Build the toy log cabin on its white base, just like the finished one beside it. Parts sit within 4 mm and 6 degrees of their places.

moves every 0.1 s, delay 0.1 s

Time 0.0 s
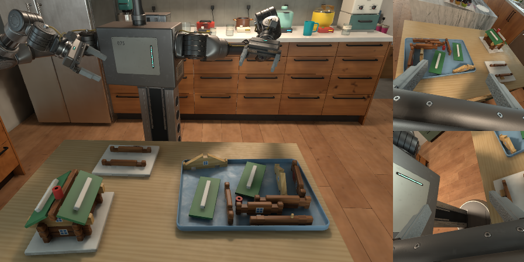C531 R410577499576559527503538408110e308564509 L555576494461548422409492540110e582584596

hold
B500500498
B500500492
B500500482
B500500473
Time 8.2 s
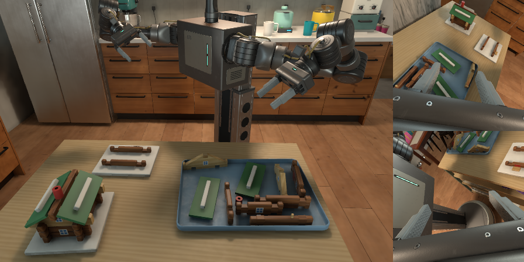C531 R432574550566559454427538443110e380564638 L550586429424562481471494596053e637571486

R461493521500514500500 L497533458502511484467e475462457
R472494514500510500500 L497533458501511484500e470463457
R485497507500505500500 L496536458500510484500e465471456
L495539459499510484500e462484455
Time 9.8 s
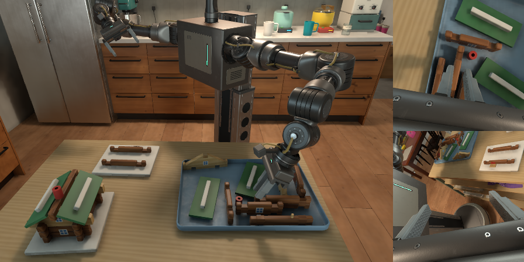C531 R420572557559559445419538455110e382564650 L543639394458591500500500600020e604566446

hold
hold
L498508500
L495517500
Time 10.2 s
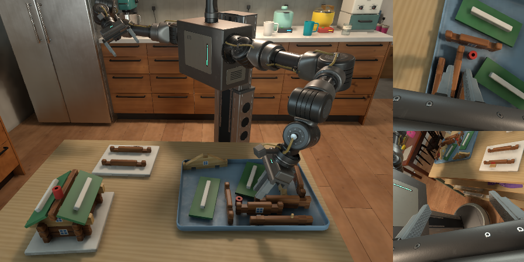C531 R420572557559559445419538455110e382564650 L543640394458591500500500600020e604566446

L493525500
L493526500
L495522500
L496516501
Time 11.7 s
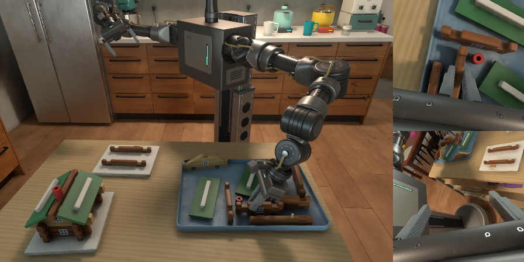C531 R420572557559559445419538455110e382564650 L540652394458591500500500600015e601571444

R500487500e500486500 L500487500e500487500
R500480501e500479500 L500480500e500480500
R500475501e500476500 L500474500e500477500
R500470501e500473498 L500469500e501474500
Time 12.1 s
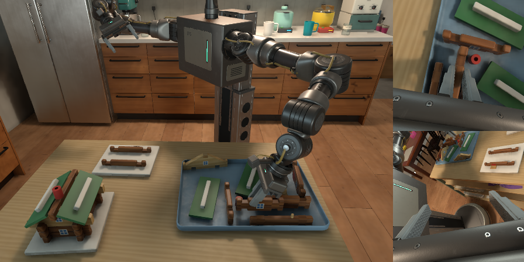C531 R420565557559559445419538455110e382557650 L540644394458591500500500600015e601565444

R500471500e500473498 L500470500e501474500
R500473500e500474499 L500473500e500475500
R500476500e500475500 L500477500e500476500
R500477500e500476500 L500477500e500476500
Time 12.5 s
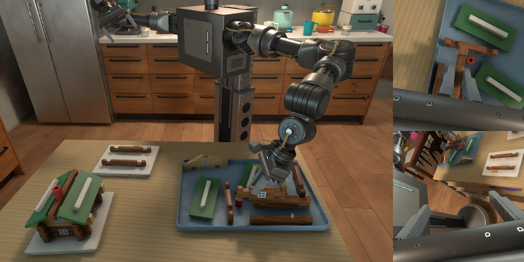C531 R420554557559559445419538455110e382547650 L540634394458591500500500600015e601555444

R500475500e500475500 L500475500e500475500
R500476501e500475500 L500475500e500475500
R500475501e500475500 L500475501e500475500
R500476500e500475500 L500475501e500475500
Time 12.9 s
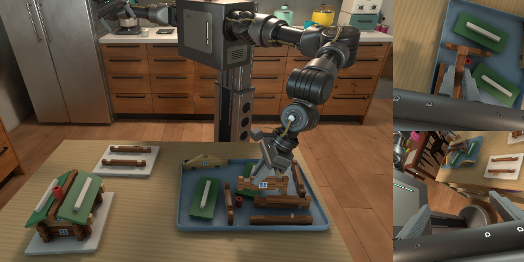C531 R420544557559559445419538455110e382537650 L540624394458591500500500600015e601545444

R500476500e500475500 L500475500e500475500
R500476500e500475500 L500475500e500475500
R500476500e500476500 L500476500e500475500
R500481500e500479501 L500481500e500477500
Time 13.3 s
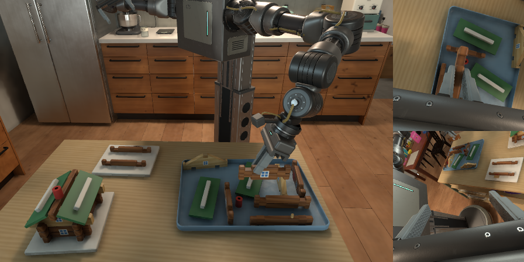C531 R420535556559559445419538455110e382527650 L540615394458591500500500600015e601535444

R500487501e500484501 L500487500e499483500
R500494501 L500494501
hold
hold
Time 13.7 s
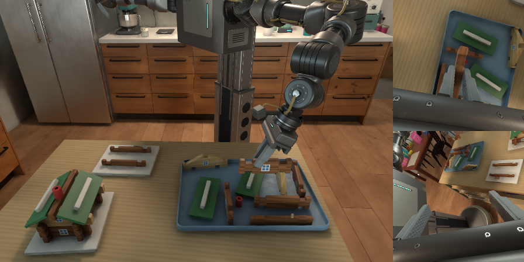C531 R420532557559559445419538455110e382523650 L540612394458591500500500600015e601531444

hold
hold
L492501505500496500500
L482503511500492500500
L470507520500487500500
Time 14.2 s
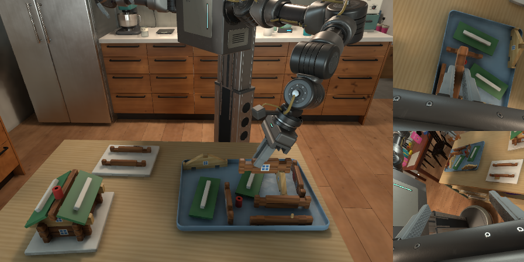C531 R420532557559559445419538455110e382523650 L538612395458591499497500600015e602530445

L461509526500483500500
L455511529500480500500
L453512530500479500500
L454512529500480501500
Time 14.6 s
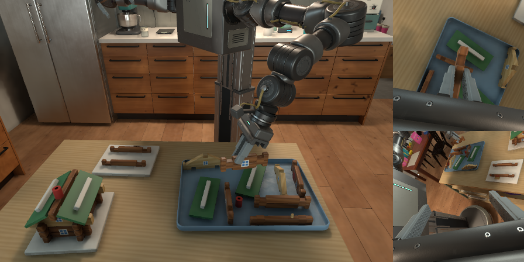C531 R420532557559559445419538455110e382523650 L523616404460591489474500597015e599535443

L454513530500480501500
L455513530500479500500
L454513531500479500500
L454512530500479500500
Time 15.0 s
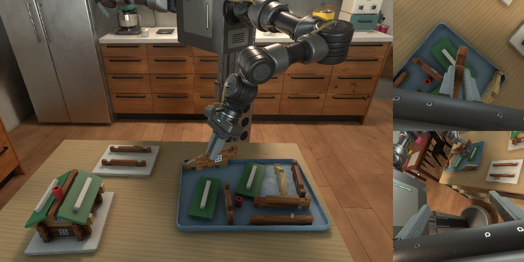C531 R420532557559559445419538455110e382523650 L505621416464591479449500586015e588549439

L454512530500479500500e441536490
L455512530500479500500e431525491
L455512530500479500500e426513491
L454512531500479500500e418503494
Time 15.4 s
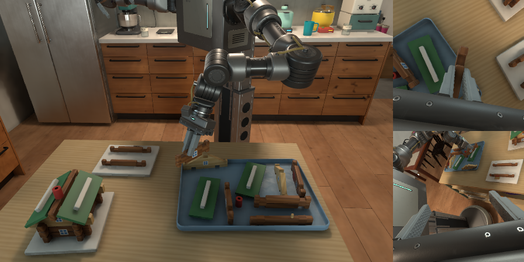C531 R420532556559559445419538455110e382523650 L487626427471591469427499568015e563561436

L455512531500479499500e413489496
L455512531500479499500e407477502
L457512530500479499500e409474510
L457513530500479500500e412477520
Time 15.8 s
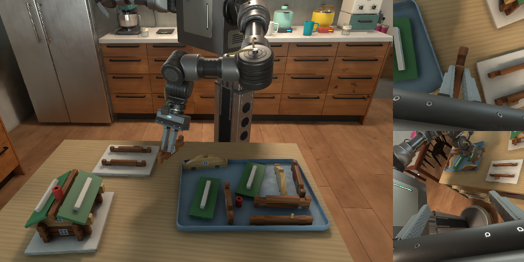C531 R420532557559559445419538455110e382523650 L469631439481591463411500546015e528554436

L458514531500479500500e417483529
L458515531500479500500e423488536
L461516530500481500500e431489540
L469517524500485500500e447492536
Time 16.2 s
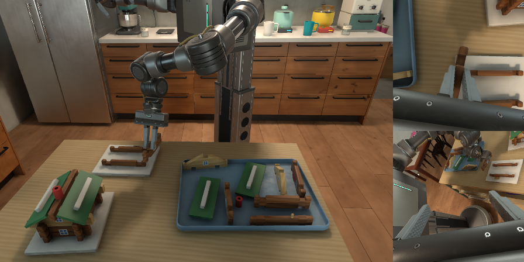C531 R420532557559559445419538455110e382523650 L452637451492591458402500519015e497549449

L479514515500490500500e466497527
L490509507e484499514
L497504503501498501500
hold
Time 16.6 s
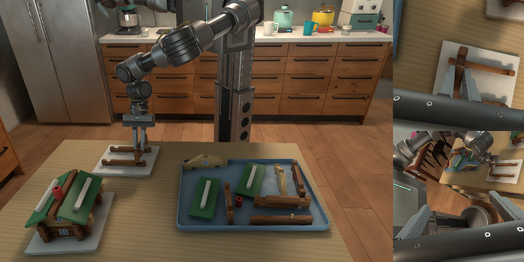C531 R420532557559559445419538455110e382523650 L445642456497591458400501507015e488548456

hold
hold
L500506500e496498503
L501512500e494499505
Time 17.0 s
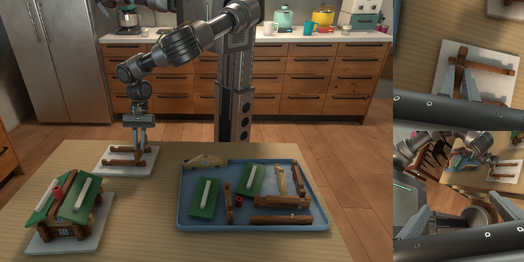C531 R420532557559559445419538455110e382523650 L445642456497591458400500507015e488547456

L500514500e495502505
L500512500
L500510500500500500500
L501509500
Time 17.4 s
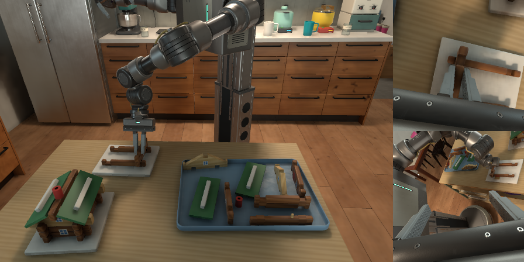C531 R420532557559559445419538455110e382523650 L445647456497591458400500507015e487549458

L501505500
hold
hold
L500499500500500500518
hold
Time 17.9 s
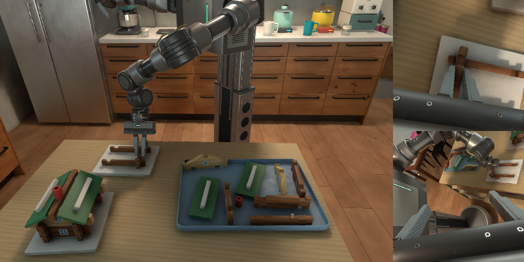C531 R420532557559559445419538455110e382523650 L445649456497591458400500507015e487550458

L500498500
hold
hold
hold
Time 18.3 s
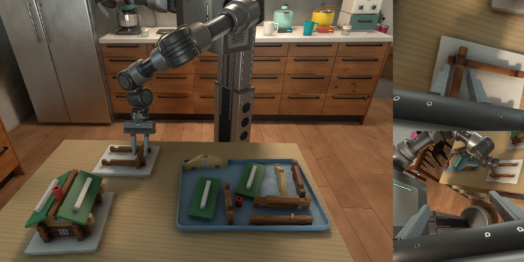C531 R420532557559559445419538455110e382523650 L445649456497591458400500507033e487550458

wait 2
L501489502
L504479502e499480496
L518473493e508470486
L534477481500499500491e522473476
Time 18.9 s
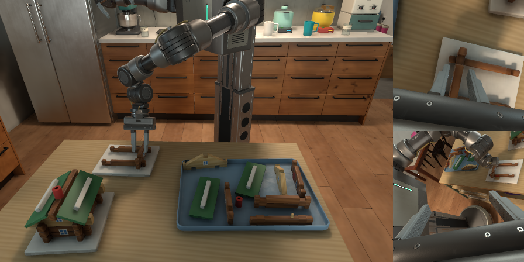C531 R420532557559559445419538455110e382523650 L447642456497591458400500507033e487543456

L546484470
L549491465500498500500
L550496464
L550498464
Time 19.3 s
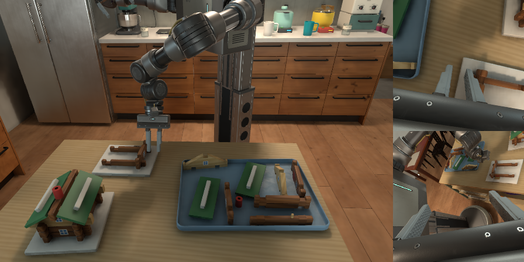C531 R420532556559559445419538455110e382523650 L465638444497590457400499505024e504538443

L548498465500499499500
L549498464e554494478
L549499464500499500500e555491481
L549499464500499500500e558495485
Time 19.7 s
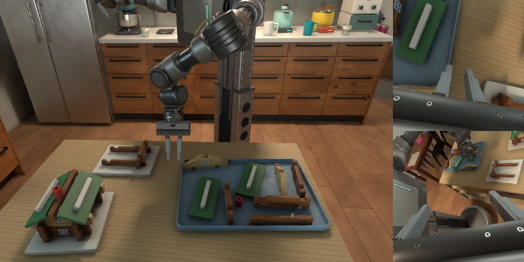C531 R420532557559559445419538455110e382523650 L484637430498590457400500504024e525535434

L549499464500498500500e564501487
L549499464e566504492
L549499464499499500500
L549500464499499500500
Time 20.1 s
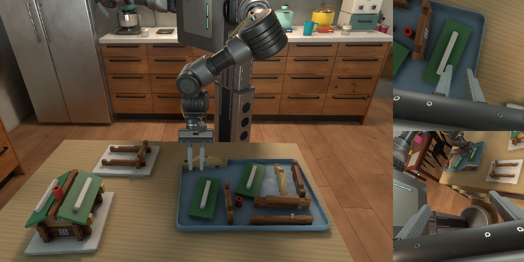C531 R420532557559559445419538455110e382523650 L503637416499590457400500502024e550536430

L548501464
L545503465500499500500
L536504471500499500500e541504506
L524506479
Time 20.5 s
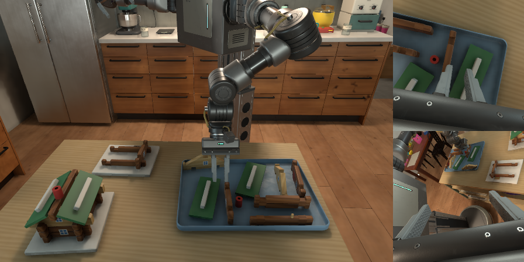C531 R420532557559559445419538455110e382523650 L521638403500590457400500501024e570536432

L512504489
hold
hold
hold
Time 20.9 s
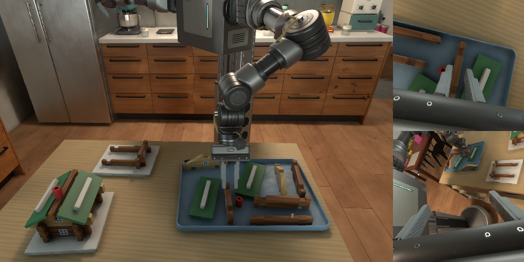C531 R420532557559559445419538455110e382523650 L524639400500590457400500501024e573537433

L500500500
L500505498
L499513496
L499521495
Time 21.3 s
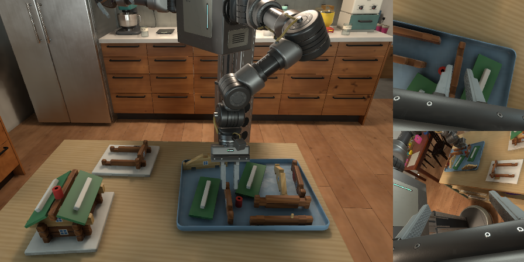C531 R420531557559559445419538455110e382523650 L524641399500590457400500500024e572538433

L499525494
L500524494
L500519495
L500512497
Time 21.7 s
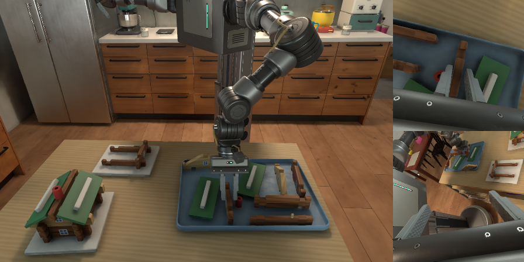C531 R420532557559559445419538455110e382523650 L524650397500590457400500500024e568542432

L500505498
hold
hold
L500500500500500500476
L500500500
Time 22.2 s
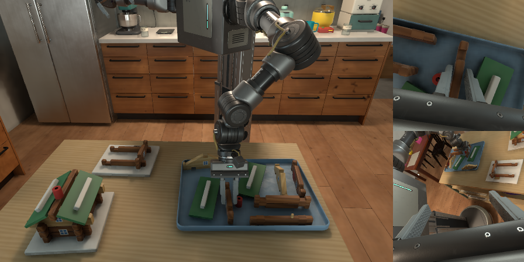C531 R420532557559559445419538455110e382523650 L524651397500590457400500501024e567543432

hold
hold
hold
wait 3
L499488501
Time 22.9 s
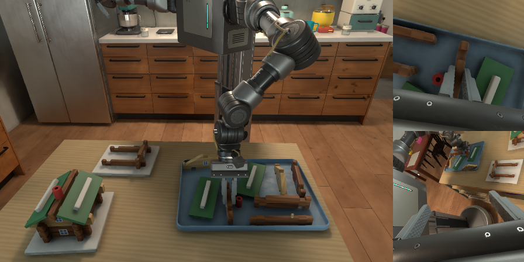C531 R420532557559559445419538455110e382523650 L524651397500590457400500501015e567543432

L496476503
L488463507
L479457514
L466460520e480484495
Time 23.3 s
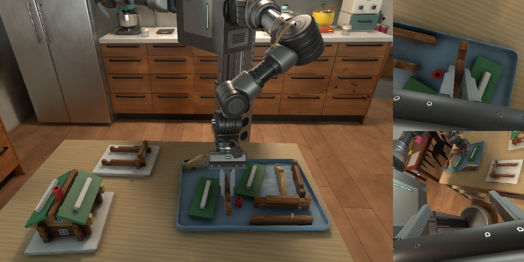C531 R420531557559559445419538455110e382523650 L520639399500590457400500501015e569538432

L457470526500501500500e464486495
L450481529
L448489531
L448497531500501499500
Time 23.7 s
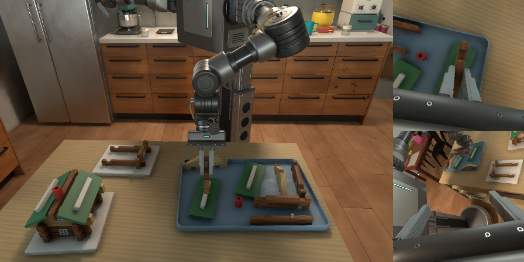C531 R420532557559559445419538455110e382523650 L501631410499590457400500501015e553534430

L448500532
L447501532500501500500
L448502532e440503512
L448502532500501500500e439500516
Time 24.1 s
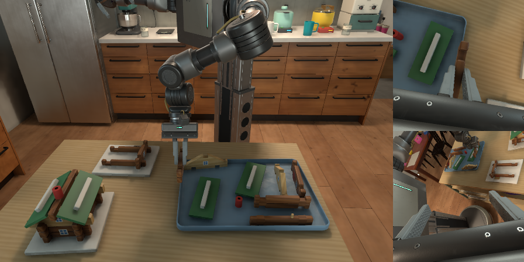C531 R420532557559559445419538455110e382523650 L481631422499590457400500503015e529536433

L448502531500501500500e439496520
L447502531e441496523
L447502532500501500500e444501527
L448502532500502500500e448504530
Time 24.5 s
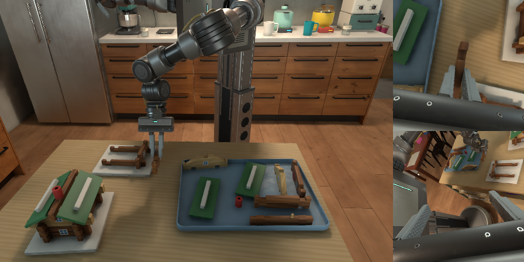C531 R420532557559559445419538455110e382524650 L461632433499590457400500504015e506536441

L448502533e448497534
L448503532e449497538
L448502531500501501500
L448504531
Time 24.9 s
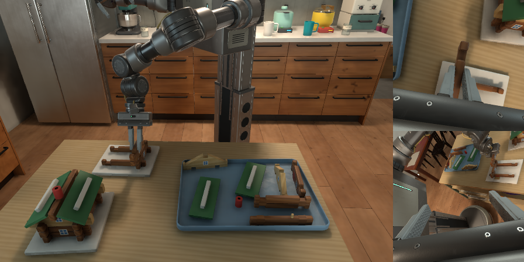C531 R420532557559559445419538455110e382524650 L440633446498590457400500505015e487536455

L448506531500501500500
L450510531500501500500
L453513529
L465517522
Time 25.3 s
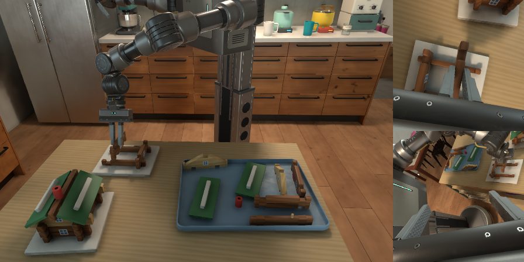C531 R420532557559559445419538455110e382523650 L421637457498590457400501506015e472542474

L478517513
L491512505
L498505501500501501500
hold
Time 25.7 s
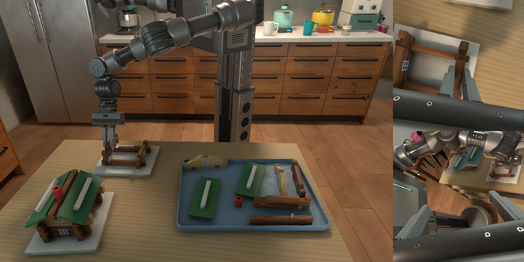C531 R420532557559559445419538455110e382524650 L415642461497590457400500507015e468548482

hold
hold
L500507499
L500513499
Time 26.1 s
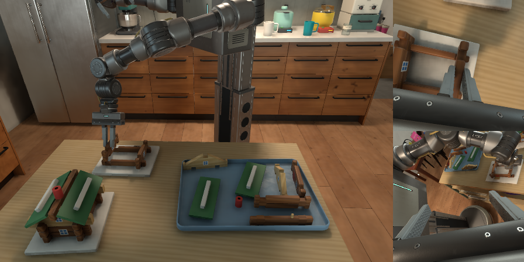C531 R420532557559559445419538455110e382524650 L415642461496590457400499507015e468548482

L501515499
L500512500
L500510500
L501509501
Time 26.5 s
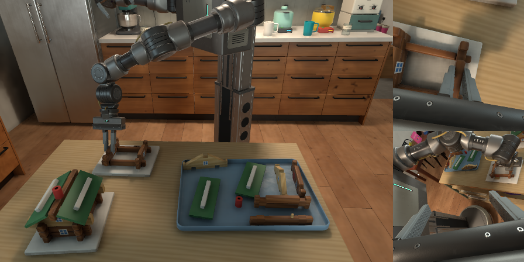C531 R420532557559559445419538455110e382524650 L415647461497590457400500507015e468552484

L501506500
hold
hold
L500499500500500500518
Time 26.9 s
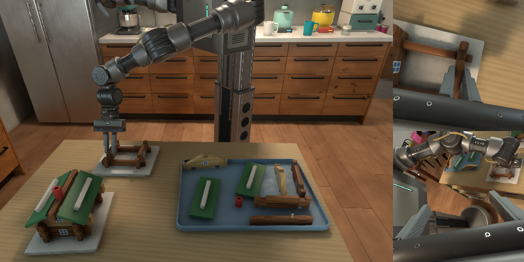C531 R420532557559559445419538455110e382524650 L415649461496590457400499507015e468553485

L500498500
hold
hold
hold
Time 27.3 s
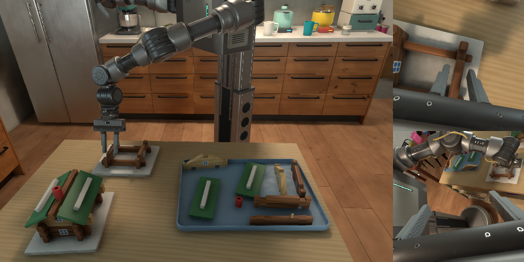C531 R420532557559559445419538455110e382524650 L415648461497590457400500507033e468553485

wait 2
L501489502
L504479503
L519474501
L538478498501501499497
L552484492
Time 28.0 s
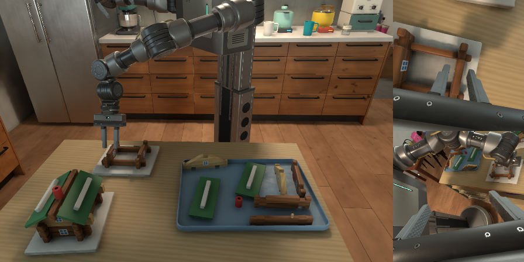C531 R420532557559559445419538455110e382524650 L419641461496590457400499507033e472545474

L557491489e532480453
L559497488502500500500e532483459
L560500488502500499500e534487462
L559501488502500499500e538492462
